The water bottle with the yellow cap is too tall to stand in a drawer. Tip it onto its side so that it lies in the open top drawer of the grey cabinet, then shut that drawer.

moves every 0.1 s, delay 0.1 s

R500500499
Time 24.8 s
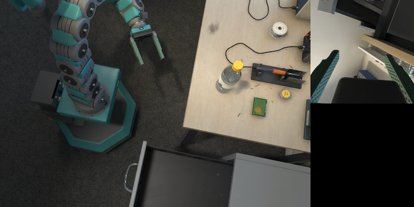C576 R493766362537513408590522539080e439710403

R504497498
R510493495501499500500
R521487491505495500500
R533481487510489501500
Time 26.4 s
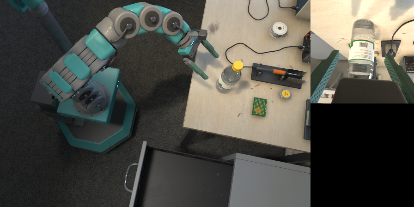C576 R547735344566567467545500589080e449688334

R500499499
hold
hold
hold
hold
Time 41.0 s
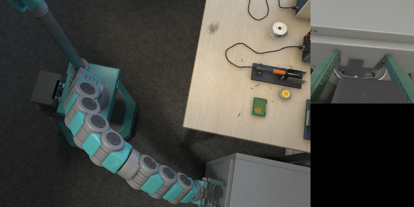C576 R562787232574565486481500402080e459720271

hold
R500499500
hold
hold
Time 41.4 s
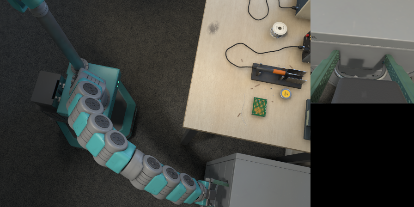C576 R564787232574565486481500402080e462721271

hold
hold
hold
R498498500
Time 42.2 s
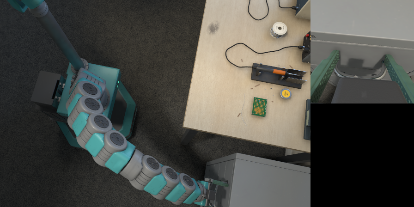C576 R564787232574565485481500402080e461721271

R485491504
R474485506
R466482508
R463479509
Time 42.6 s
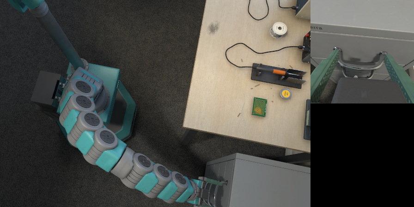C576 R555782233575565485480500402080e455718272

R465480507
R472484507
R481489505
R491494502
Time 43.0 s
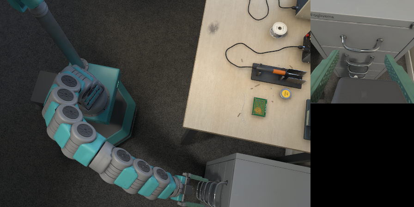C576 R542775236575565485481500402080e440712276

hold
hold
hold
hold
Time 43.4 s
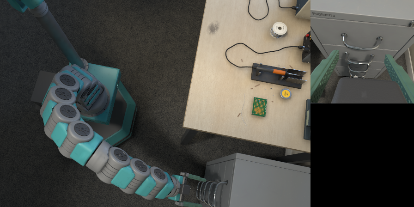C576 R540774236574565485481500402080e438711277

hold
hold
hold
hold
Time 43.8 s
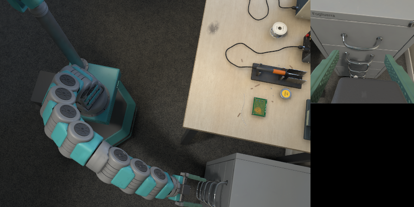C576 R540774236574565485481500402080e438711277

done
